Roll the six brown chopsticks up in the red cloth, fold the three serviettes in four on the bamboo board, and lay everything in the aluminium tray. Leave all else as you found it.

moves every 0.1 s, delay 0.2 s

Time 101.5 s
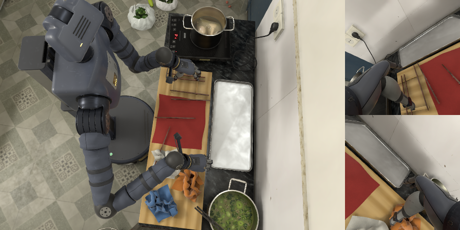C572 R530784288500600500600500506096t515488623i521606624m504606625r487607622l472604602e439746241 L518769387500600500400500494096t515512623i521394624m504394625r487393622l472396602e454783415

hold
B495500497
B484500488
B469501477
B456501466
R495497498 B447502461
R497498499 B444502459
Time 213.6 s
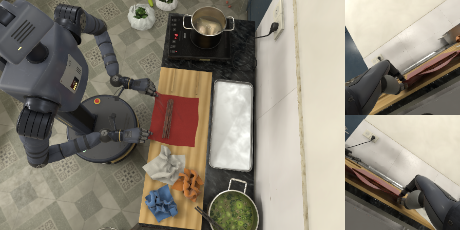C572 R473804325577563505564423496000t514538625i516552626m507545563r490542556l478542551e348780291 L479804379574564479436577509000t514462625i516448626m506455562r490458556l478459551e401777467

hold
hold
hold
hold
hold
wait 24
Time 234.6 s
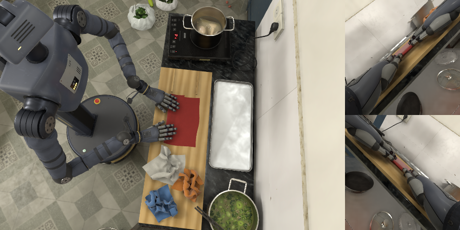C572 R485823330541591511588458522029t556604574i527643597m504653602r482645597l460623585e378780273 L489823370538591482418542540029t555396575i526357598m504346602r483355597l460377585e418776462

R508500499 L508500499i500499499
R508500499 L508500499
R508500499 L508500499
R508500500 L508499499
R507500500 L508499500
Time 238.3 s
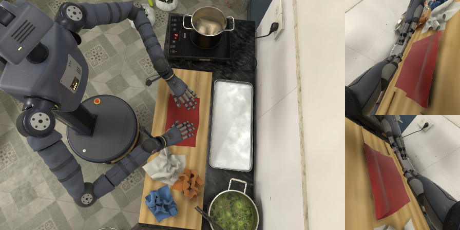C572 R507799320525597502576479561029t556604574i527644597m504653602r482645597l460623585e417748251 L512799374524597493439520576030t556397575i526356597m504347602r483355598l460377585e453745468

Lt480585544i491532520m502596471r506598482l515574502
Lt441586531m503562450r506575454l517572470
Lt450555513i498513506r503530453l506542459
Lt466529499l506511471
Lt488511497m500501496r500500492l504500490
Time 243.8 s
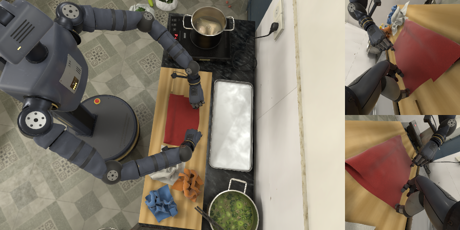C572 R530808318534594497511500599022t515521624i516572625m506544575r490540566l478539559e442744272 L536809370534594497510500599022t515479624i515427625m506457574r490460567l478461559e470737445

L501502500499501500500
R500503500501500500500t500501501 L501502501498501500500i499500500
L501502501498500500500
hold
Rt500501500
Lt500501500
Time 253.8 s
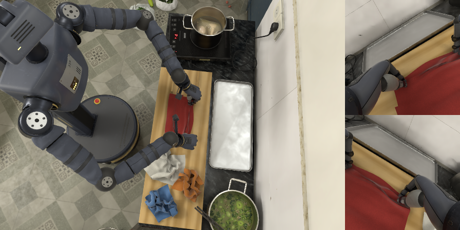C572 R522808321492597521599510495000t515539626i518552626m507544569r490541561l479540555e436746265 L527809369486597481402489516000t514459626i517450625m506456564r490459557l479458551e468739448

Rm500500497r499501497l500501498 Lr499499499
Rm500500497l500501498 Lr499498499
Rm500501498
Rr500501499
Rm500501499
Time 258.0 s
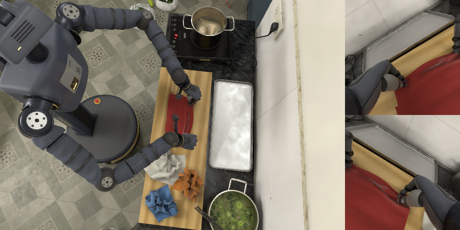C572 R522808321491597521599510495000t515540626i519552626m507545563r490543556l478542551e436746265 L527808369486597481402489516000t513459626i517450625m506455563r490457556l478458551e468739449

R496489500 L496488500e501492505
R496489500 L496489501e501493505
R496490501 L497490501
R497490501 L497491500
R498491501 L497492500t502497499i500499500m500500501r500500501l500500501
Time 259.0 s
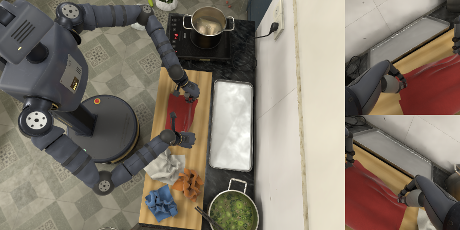C572 R519800321491597521599510495000t514540626i519552626m507545563r490543556l478542551e435743262 L524800369486597481402489516000t514459625i516447626m506456569r490459561l479460555e468734452

Lt501495498i500503499m500500499r500500499
Lt501496498i500502499m500500501r500500501
Ll500500501
Lt501496499i501500500m500500502
Lt501497499i500498500m500500502r500500502l501500502
Lm500500502
Lr500500502
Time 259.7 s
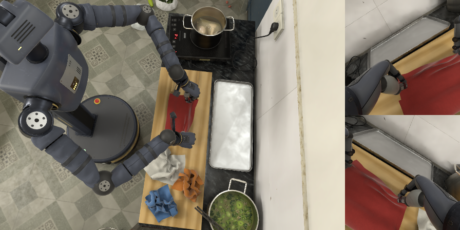C572 R519800321491597521599510495000t514540626i519552626m507545563r490543556l478542551e435743262 L524800369486597481402489516000t514461625i517450625m506457572r490460564l478461558e468734452

Lt501496499m500500501l500500501
Li500499500
hold
hold
Li500498500
hold
hold
hold
hold
Lt501497499
hold
hold
Lt501496499
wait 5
Lt500496499
hold
hold
Lt501497499
hold
hold
Lt500496499
hold
hold
Lt501496499
hold
hold
hold
hold
Lt501497499
hold
hold
Lt500496498i500498500
Lr500500499
Lt500495499i500499500m500500499l500500499
Lt501494499i500500499m500500498r500500498
Lm500500497r500500498l500500498
Lt501496499i500498500m500500499
Lt501497499i500497501r500500501l501500500
Lm500500501r500500501
Li500498500m500500501
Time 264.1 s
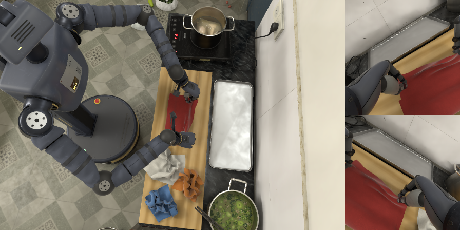C572 R519800321491597521599510495000t514540626i519552626m507545563r490543556l478542551e435743262 L524800369486597481402489516000t514461625i518451625m506456571r490460564l478461558e468734452

Lt501495498i501502499m500500499r500500499
Lt500498499i500499500m500500499
Lt501507500i499486502m500500501r500500501
Lt500516500i498480502m500500503r500500502l500500501
Lt501516500i498482500l500500502
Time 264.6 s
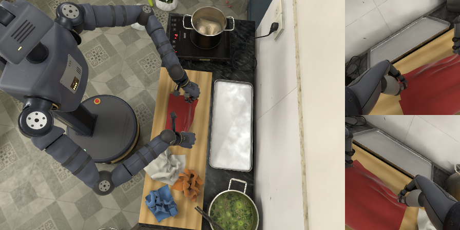C572 R519800321491597521599510495000t514540626i519552626m507545563r490543556l478542551e435743262 L524800369486597481402489516000t514461624i518450625m506456572r490460564l479461558e468734452

Lt500511500i498488498
hold
Lt500501500i499497500
hold
Lt500499500
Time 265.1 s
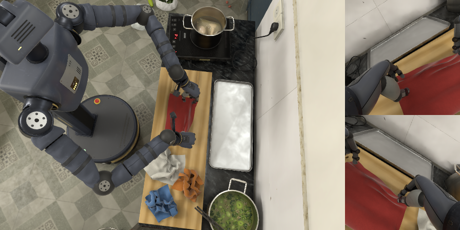C572 R519800321491597521599510495000t514540626i519552626m507545563r490543556l478542551e435743262 L524800369486597481402489516019t515477624i516430626m506456574r490460566l479461560e468734452

hold
L500500499500500499500
L501501498499500499500
L501502496499500498500
L502503495499500498500
L502504493498500498500
L502504493498500497500
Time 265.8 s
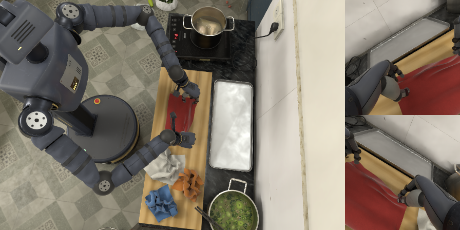C572 R519800321491597521599510495000t514540626i519552626m507545563r490543556l478542551e435743262 L525801368488597480402491516019t515477624i515429626m506456574r490460566l479461560e468735452

L502504493498500497500
L503503494
L502504495499499498500t501499500
L502505495499500497500
L501506496499500498500
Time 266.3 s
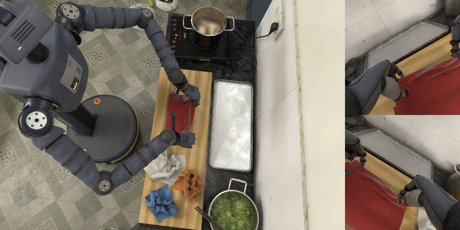C572 R519800321491597521599510495000t514540626i519552626m507545563r490543556l478542551e435743262 L526803365491597478401495516019t515477624i515429626m506456574r490460566l479461560e468737449

L500507499
L500508500
L500508500
L500507500
L500505500
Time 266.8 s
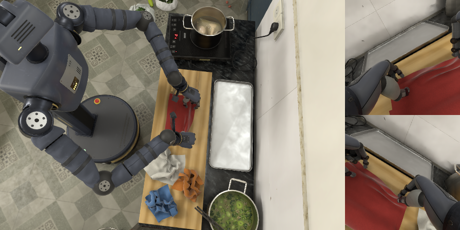C572 R519800321491597521599510495000t514540626i519552626m507545563r490543556l478542551e435743262 L527806363494597476401498516018t515476624i515429626m506456574r490460566l479461560e467740448

L500503500
Li500501499
hold
Li500502499
Li499500500
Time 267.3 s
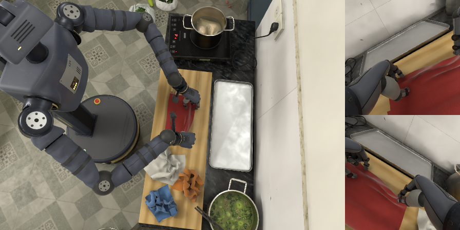C572 R519800321491597521599510495000t514540626i519552626m507545563r490543556l478542551e435743262 L527808363495597476401498516018t515476624i515429626m506456574r490460566l479461560e467741447

Lt500496499i500504499m500500499l500500499
Lt500492499i501508499m500500497r500500497l500500497
L499500501500500501500
L499500500t500498500i500502500m500500497r500500497l501500497
L500500500500500501500t500499500i499500500m500500497r500500497l501499498
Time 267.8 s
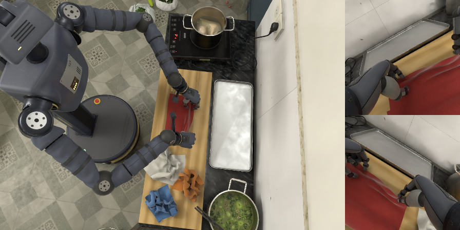C572 R519800321491597521599510495000t514540626i519552626m507545563r490543556l478542551e435743262 L527809363494597476401498516013t515473624i515433624m506456573r490460565l479461559e467741447

Lm500500497l500499498
L499500500500500501500r500499498
Li500501500l500500499
L499500500500500501500t500499500
Lt500498500i501503500m500500499
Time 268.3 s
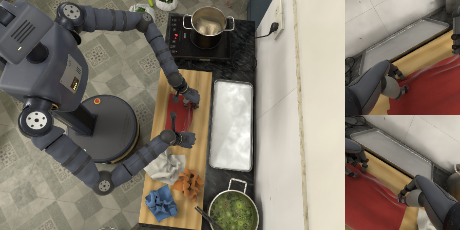C572 R519800321491597521599510495000t514540626i519552626m507545563r490543556l478542551e435743262 L526809363492597476401496516008t516469623i515436624m507456568r490459560l479460555e467741447

L500500500501500501500t500496500i500503500m500499498r500499499l500500499
Lt500496499i500504499m500499498r499499498l500499498
L500500500500500501500m500499498
Lt500497499i500503499m500500498r500499498
Li500502500
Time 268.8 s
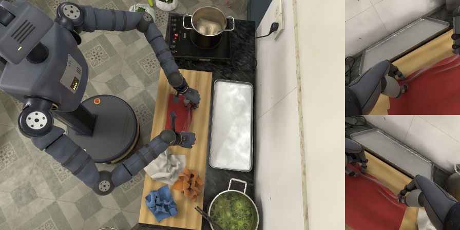C572 R519800321491597521599510495000t514540626i519552626m507545563r490543556l478542551e435743262 L526809363491597477401495516003t516466623i516439624m507456566r490458559l478460554e468741447

Li500502500m500500499l500500499
Lt500499500
Lt500498500i500502500
Lt500497500i500503500r499500499
Lt500497499i500504499m500499499l500499499
Lt499501502i500499502m500501510r500503509l501502508
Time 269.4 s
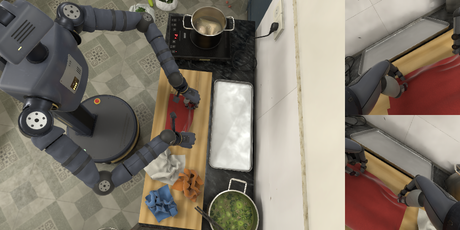C572 R519800321491597521599510495000t514540626i519552626m507545563r490543556l478542551e435743262 L526809363491597477401494516000t516462622i516443624m507456564r490457557l478459552e468741447

Li499498502
Lt499501502i499499502
Lt500497501i500503501
Lt500495500i500504500
Lt500495500i501506500
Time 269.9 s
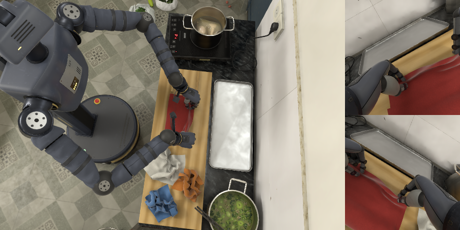C572 R519800321491597521599510495000t514540626i519552626m507545563r490543556l478542551e435743262 L526808363491597477401494516000t515462624i516444625m507457574r490460566l479461560e468741447

Lt500494500i501506499
L500500500
L500499500t500496499i500503499
L499497500t501491497i502510497r500499499l500500499
L498495500t501484495i503517494m500500497r500500497l500500497
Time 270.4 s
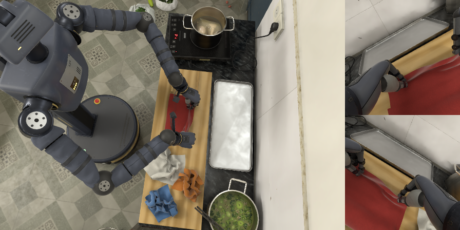C572 R519800321491597521599510495000t514540626i519552626m507545563r490543556l478542551e435743262 L526808363491597477401494516000t515459626i516445627m507457574r490460566l479461560e468741447

L498493500t502480493i504521492l501500497
L497492501m500500497r500500497
L497491501m500500497r500500497l501499497
L497492500m500500497r500500497
L497492499m500500497r500500497
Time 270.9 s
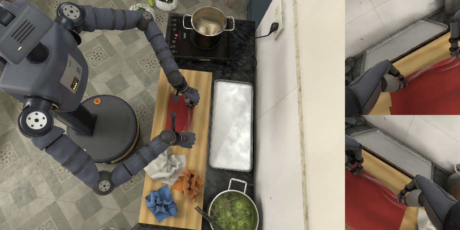C572 R519800321491597521599510495000t514540626i519552626m507545563r490543556l478542551e435743262 L525805364491597477401494515000t515459626i516446626m507457571r490460563l479461557e468740448

L497492500m500500497r500500497l500500498
L497492501m500500497l500500498
L497493501m500500497r500499498l500500498
L498495501m500500497r500499498l500499498
L499497500m500499498
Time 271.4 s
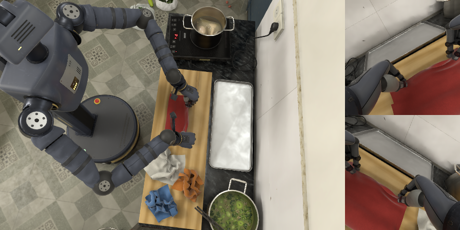C572 R519800321491597521599510495000t514540626i519552626m507545563r490543556l478542551e435743262 L524801363491597477401494516000t515459626i516446626m507456566r490460559l479460553e468738450

Lr499499499
Lm500499499l500499499
Lr500498499
hold
hold
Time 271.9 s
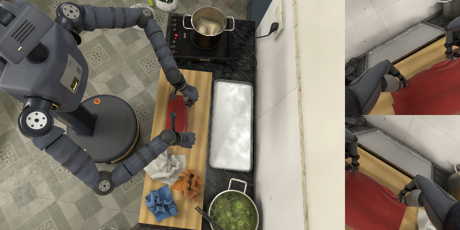C572 R519800321491597521599510495000t513541626i519552626m507545563r490543556l478542551e435743262 L523800364491597477401494516000t515459626i516446626m507455563r490459557l478459551e468738450

hold
Lr499499500
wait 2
R496497500500500499500 L496497500500500499500
R492493500500499497500 L492493501500501498500
R487489500501498496500 L487489502500501497500
R483486501501498495500 L484486503500502497500
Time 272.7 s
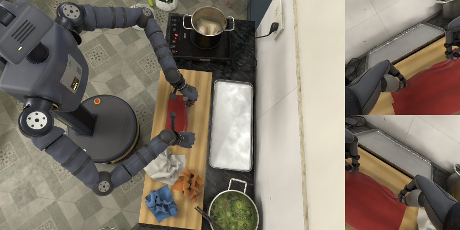C572 R518800321492597521599510495000t513541626i519552626m507545563r490543556l478542551e435743261 L523800364491597477401495516000t515459626i516446626m507455563r490457556l478458551e468738451

R482486501501499494500 L483486503500502496500
R482488501501499493500 L483487502500501495500e497495511
R481491501500499493500 L482491502500501494500
R480494502500499492500 L481493502499501493500
R480495502500500492500 L479496503499500493500
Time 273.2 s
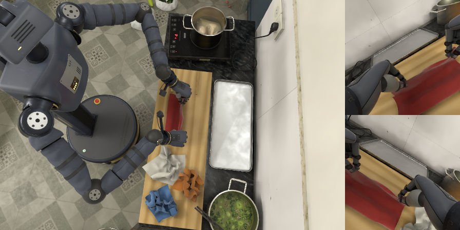C572 R509792321503597522600498498000t512541626i519552626m507545563r490543556l478542551e427742254 L514792365499597477402503518000t515459626i516446626m507455563r490457556l478458551e466736457

R480496502500500492500 L480496503498500492500
R481498502500500491500 L481498502498500492500
R482501502500500491500 L482501502499500492500
R483503502500500492500 L483504502499500492500t502480493
R484505501500500492500e483506495 L484505502498500492500
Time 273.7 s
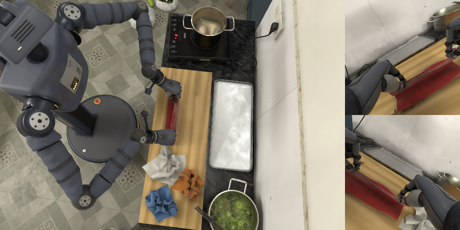C572 R499790323518596522598481498000t512541626i519552626m507545563r490543556l478542551e417745248 L504790366513596474403518518000t515459626i516447626m507455563r490457556l478458551e461739463

R484506502500500491500 L484505502498500491500e490510505
R484507501500500491500 L484506502498500491500e490511504
R484507501500500492500 L484507501498500492500e489513503
R485508502500500492500 L485509501499500492500e489514502
R486510501500500491500 L486511502499500491500e488514502
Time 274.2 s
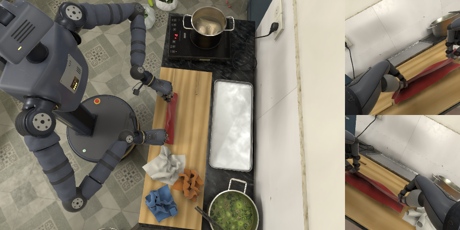C572 R491793323534592522594466498000t512541626i519552626m507545563r490543556l478542551e407749246 L496793367528592472408534518000t515459626i516447626m507455563r490457556l478458551e455746466

R487513501500500491500 L487513502498500491500e488515501
R487514501499500491500 L487514501498500492500
R488514501499500491500 L488515501498500492500
R489516501500500492500 L489516501498500492500
R491518501500500493500 L490517501499500493500
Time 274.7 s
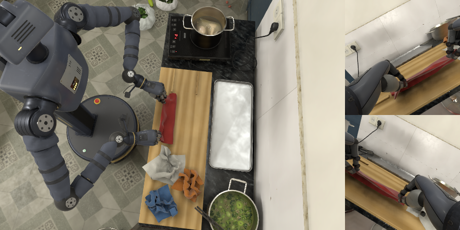C572 R484799324548585521587451499000t512541626i519552626m507545563r490543556l478542551e396756247 L489799368542585469414548516000t515459626i516447626m507455563r490457556l478458551e449753467

R493515501500500494500 L493515501499500495500
R495512501500500496500 L496512501499500496500
L498507500
R500502500
hold
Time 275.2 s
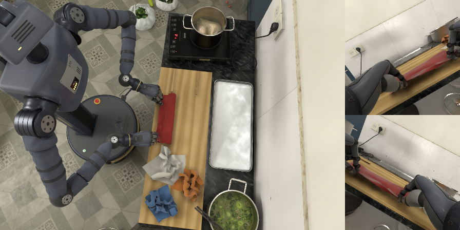C572 R480806324556580522582443499000t511541626i519552626m507545563r490543556l478542551e388762250 L486806368551580467420558515000t515459626i516447626m507455563r490457556l478458551e443760466

hold
hold
hold
hold
hold
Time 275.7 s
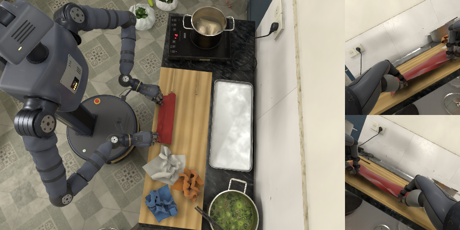C572 R481807324556580522582442499000t511541626i519552626m507545563r490543556l478542551e388762250 L486806368551580467420558515000t515459626i516447626m507455563r490457556l478458551e443760466

hold
hold
hold
hold
hold
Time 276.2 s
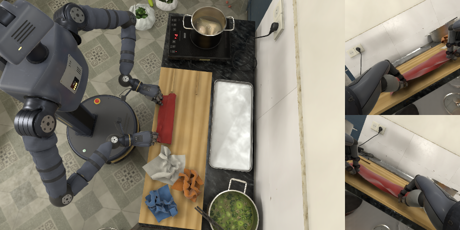C572 R481807324556580522582442499000t511541626i519552626m507545563r490543556l478542551e388762250 L486806368551580467420558515000t515459626i516447626m507455563r490457556l478458551e443760466

hold
hold
hold
hold
hold
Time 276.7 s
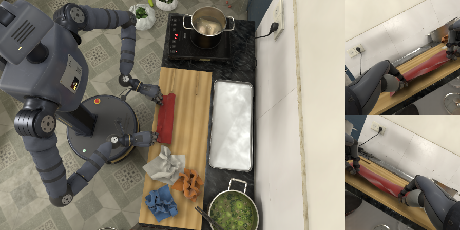C572 R481807324556580522582442499000t511541626i519552626m507545563r490543556l478542551e388762250 L486806368551580467420558515000t515459626i516446626m507455563r490457556l478458551e443760466

hold
hold
hold
R500499500t505514496i500488496m500500501 L499499500t501482494i503517493m500500501l500500501
R500498500t504505498i498496498m500499504r500498504l501499502 L499498500t501492497i502508497m500501504r500502503l501501503
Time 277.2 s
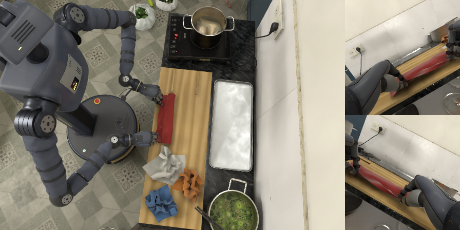C572 R481807324556580522582442499000t511541626i519552626m507545563r490543556l478542551e388762250 L486806368551580467420558515000t515459626i516447626m507455563r490457556l478458551e443760466

Rt504495499i497507500m500499506r500497508l501498506 Lt500505499i500497499m500499507r500502507l501502507
R500498500t504491499i497511500m500498508r500498506l501498507 L500498501t500511499i499492499m500501510r500502508l501502505
Rt505492499i497514500m500499508 Lt499511499i498492499r500501503
Rt502494499r500500502l500500503 Li499493500r500500502l500500502
Rt500498500i499504500r500500502l500500502 Lt500503500i500498500r500500502l500500502
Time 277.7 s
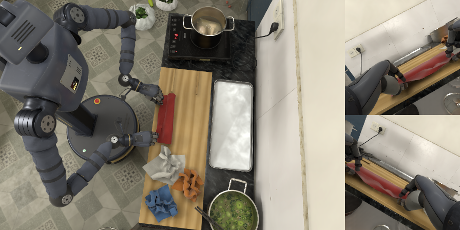C572 R481806324556580521582443499000t514536625i516554626m507544569r490540562l479539556e388762250 L485806368551580467420558515000t516462625i516444625m507455570r490459562l479460556e443760466

Rr500500502
Ri500499500r500500502 Lt500499500l500500501
R499500500 Lr500501501l500500501
R495498501 L496499500
R492496501500500501500 L492497501500500501500e501498501
R492495501500500503500 L492494501501500503500
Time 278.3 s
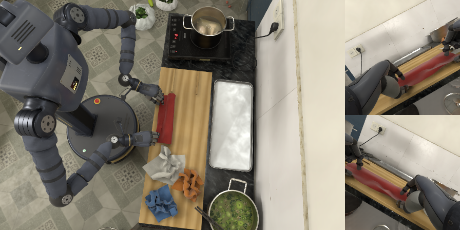C572 R481806324556580522582442499007t515531625i515562626m507543574r490540566l479539560e388762250 L485806368551580467420558515007t515469624i516438625m507456574r490459566l478461559e443760466

R494494501500500506500 L495492500501500506500
R498493500500500508500 L498493500502500508500
R499492500500500509500 L499493500502500508500
R499492500500500509500 L499492500502500508500
R499492501500500508500 L499492500502500509500
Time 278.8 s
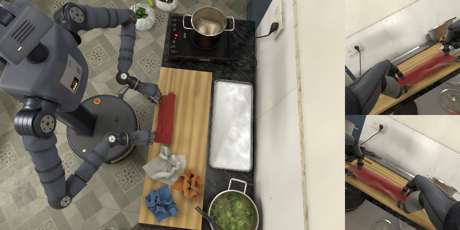C572 R477803325550584522586449499007t515531625i515562625m507543574r490540566l479539560e389759248 L482803368544584468415551516006t515469624i516438625m507456574r490460566l478461559e444758467

R499492500500500508500e513489495 L499492500501500509500
R499493500500500509500 L499493500501500509500
R499493500500500509500 L499493500502500508500
R499493501501500509500 L499493500502500508500
R499494501501500507500 L499494500501500507500
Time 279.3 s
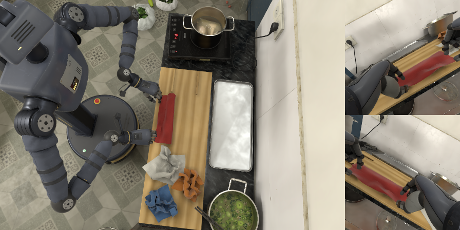C572 R476799325536591522593463498007t515531625i515562625m507543574r490540566l479539560e395754245 L481799369530591471408536517006t515469624i516438625m507456574r490460566l478461559e447754468

R499496500500500505500 L499496500501500505500
hold
R500499500 L500499500
hold
hold
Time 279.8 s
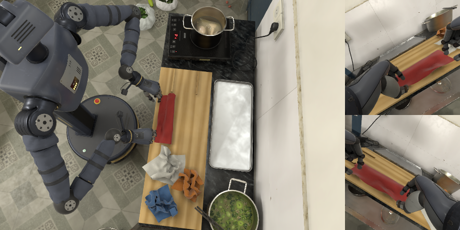C572 R475797325526594522597474498007t515531625i515562625m507543574r490540566l479539560e398751244 L480797369520594473405526518006t515469624i516438625m507456574r490460566l478461559e450751467

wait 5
R502501501500499502500 L502501500500501502500
R504502502500498505500 L504502499501501505500
R507503503500498509500 L507503499501502509500e509488499
R508503504501497511500 L508503499501503511500
R508503504501497512500 L509503499502504512500
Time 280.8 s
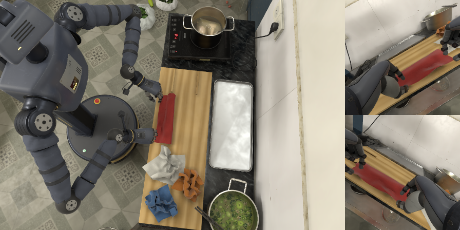C572 R476798326521595523598479500007t515531625i515562625m507543574r490540566l479539560e400751245 L481798368515595474404521520006t515469624i516438625m507456574r490460566l478461559e451750467

R508503505501497512500 L509503499502504512500
R509503505501496512500 L509503499502503512500
R509504504501496512500 L509504499502503512500
R508504504501497512500 L509504498501504512500
R508504505501497512500 L508503498501504512500
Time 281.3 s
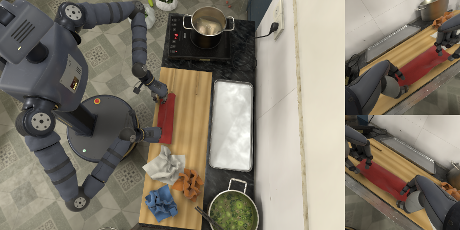C572 R480800328497597525600501506007t515531625i515562625m507543574r490540566l479539560e410748247 L485800368492597477403498526006t515469624i516438625m507456574r490460566l478461559e456743467

R508504505501496512500 L508503499502503512500
R508504505501496512500 L509504499502503511500
R507503503500498509500 L507503499501503509500
R505502502500499506500 L505502499501502507500
R502501502500499503500
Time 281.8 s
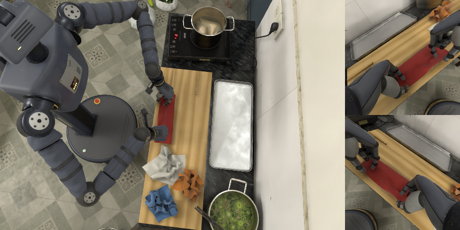C572 R483802331474593526597523512007t515531625i515562625m507543574r490540566l479539560e420746251 L489802367470593480408477532006t515469624i516438625m507456574r490460566l478461559e461739463

hold
hold
R500499499500500500500 L500500500
hold
hold
R500502500 L500501500
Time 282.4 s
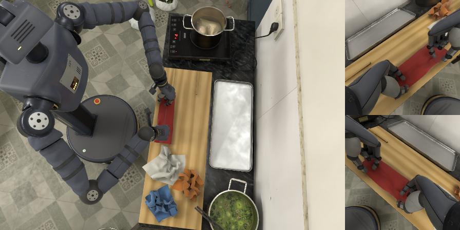C572 R484802331470592525595527513007t515531625i515562625m507543574r490540566l479539560e423746253 L489802367466592481410473533006t515469624i516438625m507456574r490460566l478461559e462738462

R500504500 L500503500
R499506501 L499506500
R499507501 L499508500
R499508500e501500500 L499509500e501501499
R499507500 L499508500
